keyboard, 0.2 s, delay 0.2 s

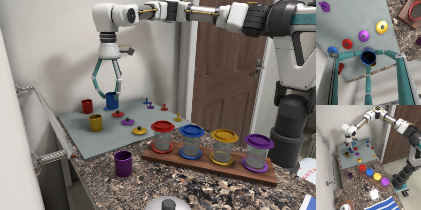R -180 254 777, -1 100 0, -33 0 -94, 44, tips 0 -28 199, 25 14 200, -25 14 200. Base. Camera 1310, 0 35 94, 100 -1 0

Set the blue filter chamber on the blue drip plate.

> d37 r7 s28 x15
